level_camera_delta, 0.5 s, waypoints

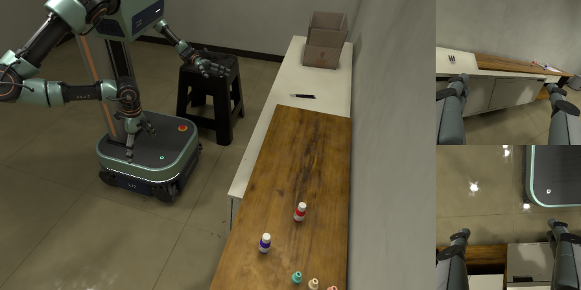R -283 717 774, 0 100 0, 34 0 94, 126, tips 0 -75 146, 12 74 147, -12 74 147. L -7 708 1284, 66 7 -74, -71 -24 -66, 126, tips 0 75 145, 12 -74 147, -12 -74 147. Camera 1240, 0 68 73, 100 0 0

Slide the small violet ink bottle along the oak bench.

R500566500 L500566500
